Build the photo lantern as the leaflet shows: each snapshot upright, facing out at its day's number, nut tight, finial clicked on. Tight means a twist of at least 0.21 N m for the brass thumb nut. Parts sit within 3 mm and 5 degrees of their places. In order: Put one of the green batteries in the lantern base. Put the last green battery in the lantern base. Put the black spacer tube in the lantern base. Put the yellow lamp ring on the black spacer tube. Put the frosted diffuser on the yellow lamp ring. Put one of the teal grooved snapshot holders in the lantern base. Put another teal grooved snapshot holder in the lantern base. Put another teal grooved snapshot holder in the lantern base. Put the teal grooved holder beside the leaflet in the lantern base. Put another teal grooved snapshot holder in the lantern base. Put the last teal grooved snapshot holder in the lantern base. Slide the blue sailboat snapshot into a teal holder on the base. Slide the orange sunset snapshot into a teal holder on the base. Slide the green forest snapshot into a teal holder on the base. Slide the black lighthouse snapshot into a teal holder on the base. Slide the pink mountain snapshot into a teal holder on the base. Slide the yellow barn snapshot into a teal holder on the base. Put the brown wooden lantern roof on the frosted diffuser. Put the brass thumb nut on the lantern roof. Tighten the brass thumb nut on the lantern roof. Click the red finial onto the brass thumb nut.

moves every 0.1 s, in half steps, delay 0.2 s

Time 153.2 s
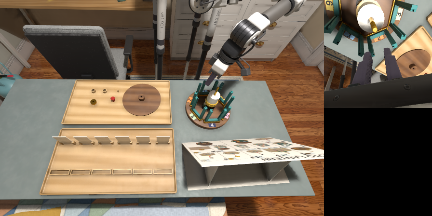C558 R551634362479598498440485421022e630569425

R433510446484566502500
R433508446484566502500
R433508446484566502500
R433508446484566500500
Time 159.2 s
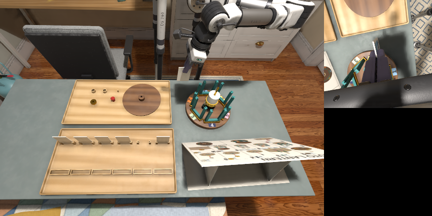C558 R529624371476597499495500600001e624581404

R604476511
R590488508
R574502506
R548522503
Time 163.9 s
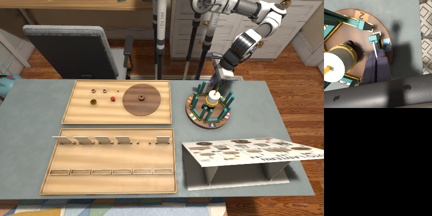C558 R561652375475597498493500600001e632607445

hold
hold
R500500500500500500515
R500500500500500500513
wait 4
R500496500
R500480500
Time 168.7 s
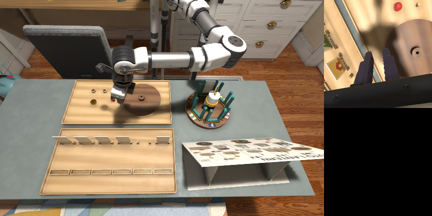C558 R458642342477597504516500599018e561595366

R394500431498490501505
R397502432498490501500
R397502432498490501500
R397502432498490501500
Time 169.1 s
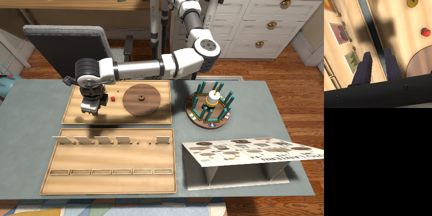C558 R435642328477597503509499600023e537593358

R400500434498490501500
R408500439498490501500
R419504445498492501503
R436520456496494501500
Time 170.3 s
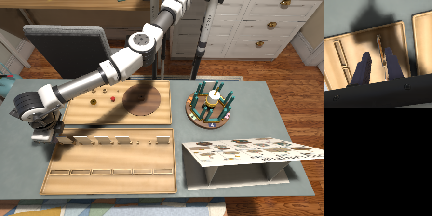C558 R401652306476597499497500600026e485594364

hold
R501518502
R500536504
R501542504
R501536502
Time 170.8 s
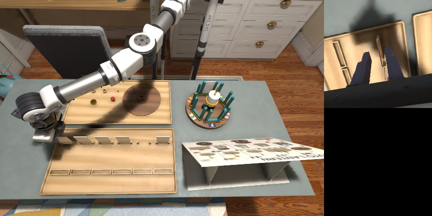C558 R401655306476597499497500600026e486595364

R500520500
hold
R500500500
R500500500500500500474
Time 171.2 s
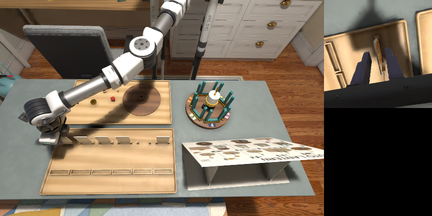C558 R401661306476597499497500600026e486598364

hold
hold
hold
hold
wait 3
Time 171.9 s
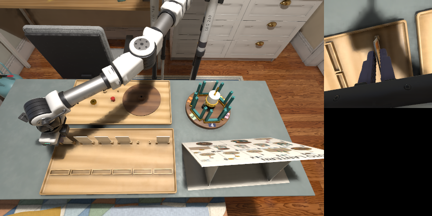C558 R401661306476597499497500600002e486598364

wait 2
R500488500
R500474500
R500458500
R500448500
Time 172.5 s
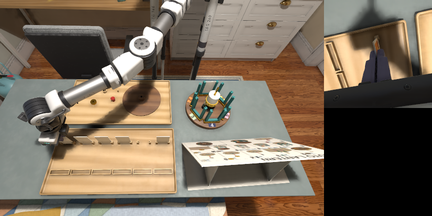C558 R401659306476597499497500600001e486598364

R500434500
R500420500
R500402500
R503388501
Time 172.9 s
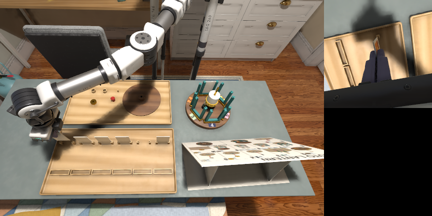C558 R401647306476597499497500600001e487593363

R516382509502492499500
R538392515502484499500
R569420525500480500500
R597452536500478500500e635488467
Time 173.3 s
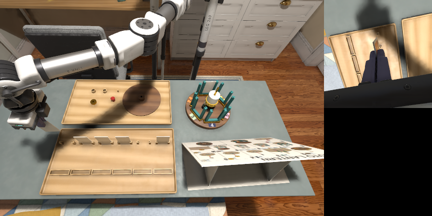C558 R404624307476597498493500600001e488581363

R613480542502476499500
R616496546503476501500
R617504547503476501500
R617504547502476499500
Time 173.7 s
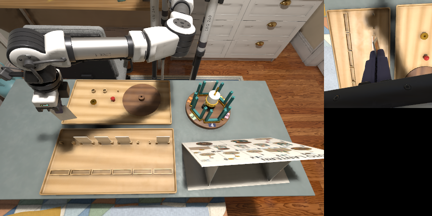C558 R424614315477597494477500597001e514577357

R617504547502476499500
R617504547502476499500
R619504547502476499500
R619504547502476499500
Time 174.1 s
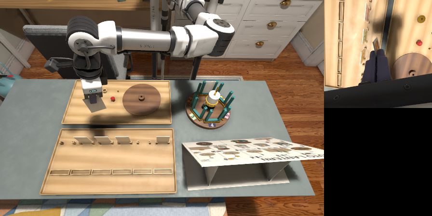C558 R448615325477597490460500592001e542577360

R617504547502476499500e608512553
R617504547502476499500e602514559
R616504546503476501500
R616504546503476501500
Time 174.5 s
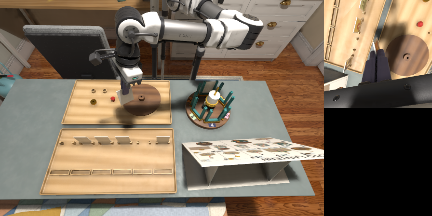C558 R473616335480597486444500583001e566579369

R617504547502476499500
R617502547502476499500
R619502547502476499500
R618502545502476499500
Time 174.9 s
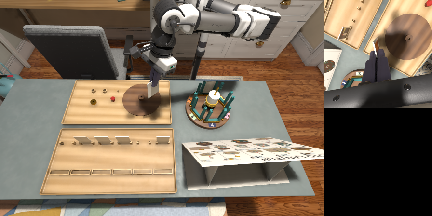C558 R498616345482597483431500572001e587581386

R616504546502476499500e565530614
R612504545503476501500
R604504542501478502500
R593504537500480500500
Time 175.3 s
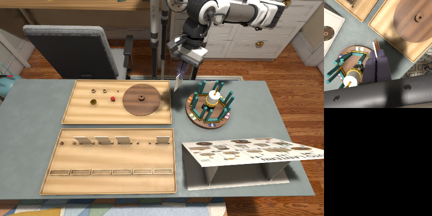C558 R522616355485597481419499559001e603585409

R579512532502484499500
R563524525502486499500
R538534515502490499500
R516538507500494500500
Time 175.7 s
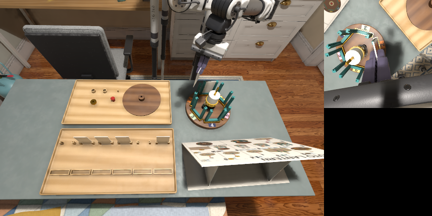C558 R541618362487597479412499547001e610591431

R504526500
R502512499
R500502500
hold
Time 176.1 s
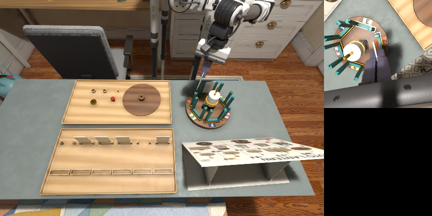C558 R544625363488597479410498544001e610596439

hold
hold
R501512502499500496500
R501522502498500494500
R501518502
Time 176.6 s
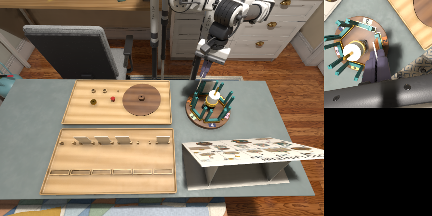C558 R544625363488597479410499544001e610596439

hold
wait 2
R500502500
R500506500
R500506500
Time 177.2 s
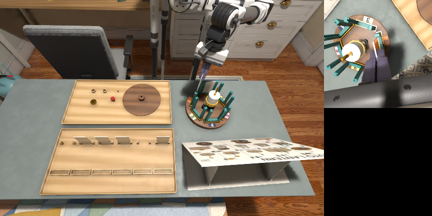C558 R545628364490597478410501544001e610597439

R500506500
R500508500
R500510500
hold
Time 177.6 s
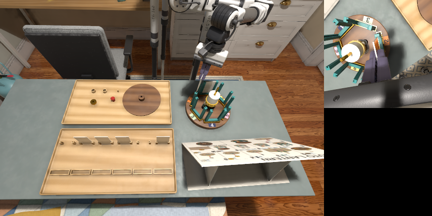C558 R545629364490597478410501544001e610598440

hold
R500500500
hold
R500504500
R500520500
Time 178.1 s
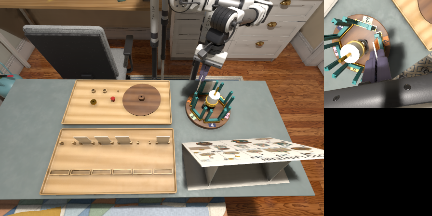C558 R545630364490597478410501544001e610599440

R500538500
R498550501
R498554501
R500554500
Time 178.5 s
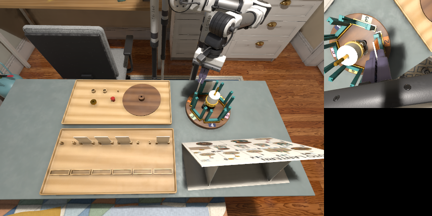C558 R545636364491597478410501544001e610601441

R502552499
R500546500
R500536500
R500524500e496520506
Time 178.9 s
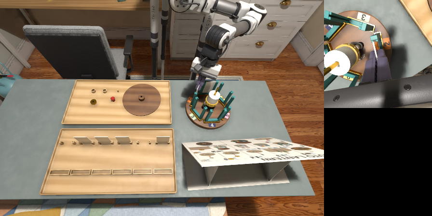C558 R544647364490597478410501544001e609607443

R500514500
R500508500
hold
hold
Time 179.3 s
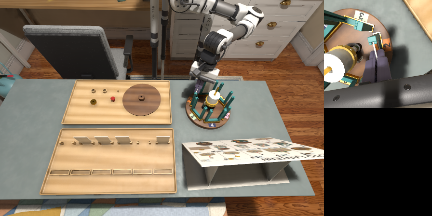C558 R544652364490597478410501544001e608610444

R500502500500500500514
R500502500500500500513
hold
hold
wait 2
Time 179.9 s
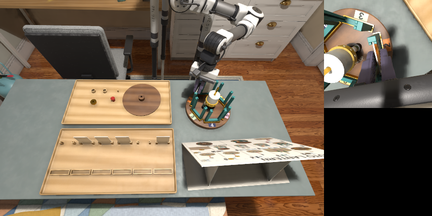C558 R544652364490597478410501544015e608611444

R500494500
R500484500
R500472500
R500462500
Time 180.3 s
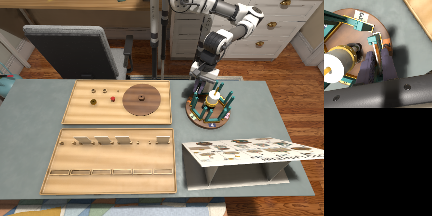C558 R544652364490597478410501544014e608610444

R495448498500504500500
R487432494502510499500
R462434480502518499500
R426456458504526499500
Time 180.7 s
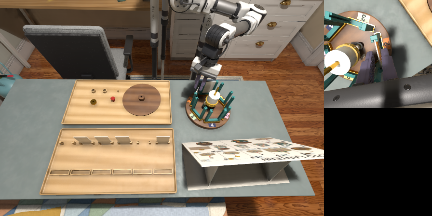C558 R544644364490597478411501545014e609606442

R399482442503530497503
R388500436501532497500
R386510437502532499505e444498365
R386512437503534501500
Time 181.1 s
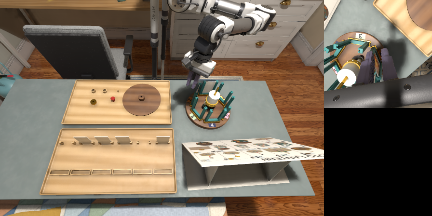C558 R530634356488598482420501559014e607597421

R386514437501534502506
R386514437500534500500
R386512437500532500500
R386512437501532502500
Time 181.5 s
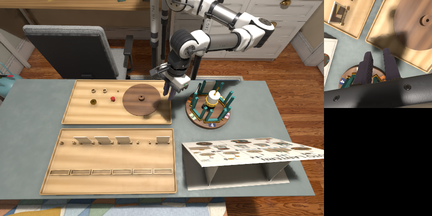C558 R506636342485598487436500577020e593596393

R385514435499534503500
R385514435499534503503
R388514436499532503504
R388512436497532503500
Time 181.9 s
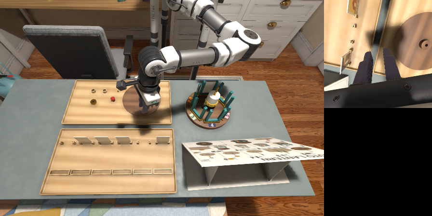C558 R482638329482598492457499590020e573595373

R393512438498532505500
R401512442498530505500
R417520451497526503500
R436534462497522503500
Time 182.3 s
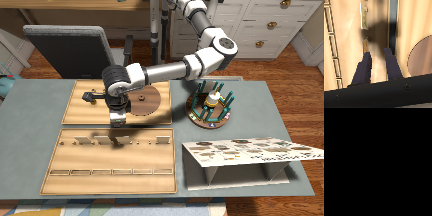C558 R458641316479598497480499598024e549594361

R460548475499514503500
R484552487499506503500
R498540494498502501500
R504522499
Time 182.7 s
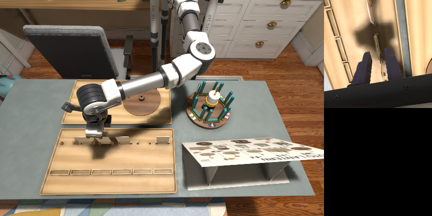C558 R443647308477597500496499600024e533597358

hold
hold
hold
hold
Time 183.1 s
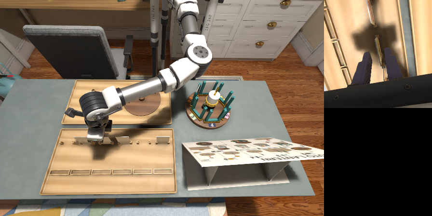C558 R443652307476597499497500600024e533599358

R500518500e499520503
R500538500500502500500e500528504
R499544498
R499534498
R500518500
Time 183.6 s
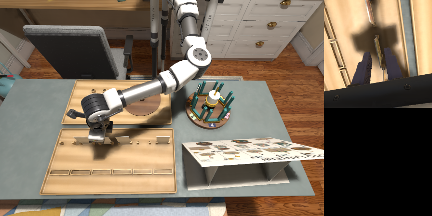C558 R443656307476597500497500600024e532602358

hold
hold
R500502500500500500476
hold
R500500500
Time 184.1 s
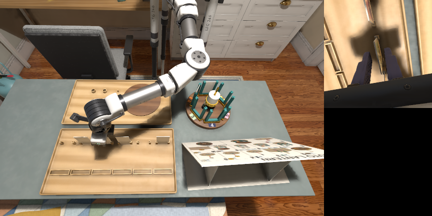C558 R443661307476597500497500600024e532604359

hold
hold
hold
hold
hold
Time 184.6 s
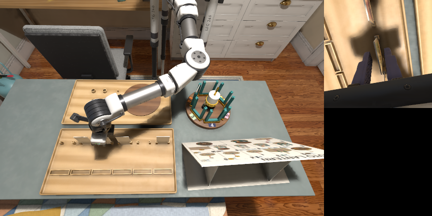C558 R443661307476597500497500600016e532604359

hold
hold
R500488500
R500474500
R500458500
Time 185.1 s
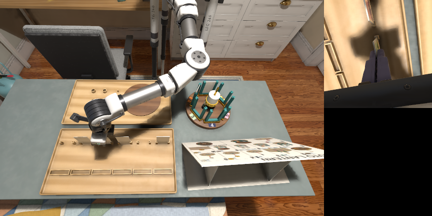C558 R443661307476597500497500600001e532604359

R500448500
R502432499
R503420501500498500500
R506402504500488500500
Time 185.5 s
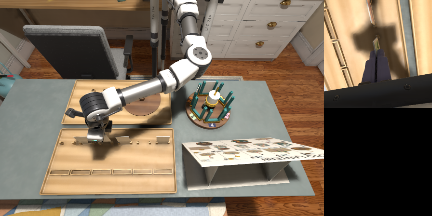C558 R443651307476597499497500600001e532600358

R515392511500474500500
R541402529500456500500
R568424549500444500500
R586454563502438499500
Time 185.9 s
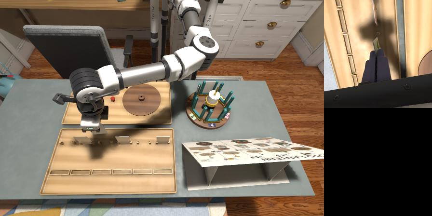C558 R446630309476597496484500599001e535590357

R596478572502436499500e603492535
R601490575502434499500e604498543
R604492571502434499500e600496549
R610492565502436499500e596496555
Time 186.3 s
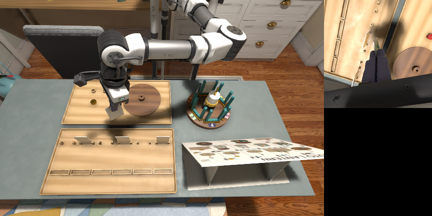C558 R464622323480597486442500581001e555585363

R614496557502436499500e593492563
R619496549502436499500e589494569
R623494541502436499500
R625492531502436499500
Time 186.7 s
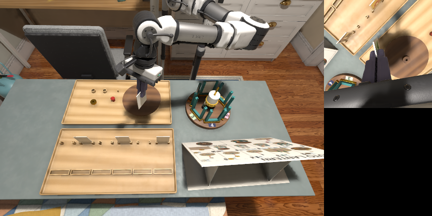C558 R487620336489597478411500546001e576583375

R626496522502436499500
R627494513502436499500
R625494508502438499500e556466590
R616494507502442499500e546460585
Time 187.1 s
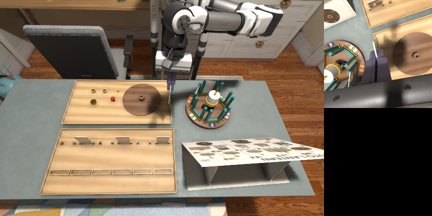C558 R514618342499597476400499501001e592582392

R605496507500446500500
R588506505500454500500
R572518503499462498500
R544530502501474497500
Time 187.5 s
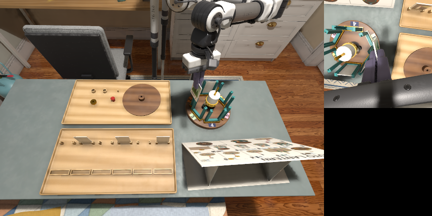C558 R538617344508597478408498460001e603577410

R520536501500484500500
R504526500500494500500
R502512499
hold
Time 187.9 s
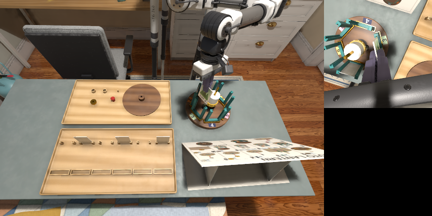C558 R546624344512597480417499445001e605579416

hold
hold
R499510503
R500518504
R501520504
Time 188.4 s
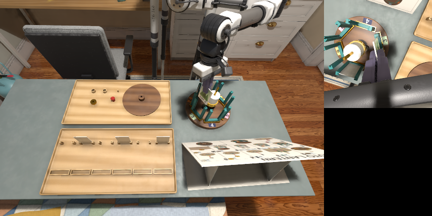C558 R546625344512597480416499445001e605580416

R503516501
R501512502
R501510502
R500510500
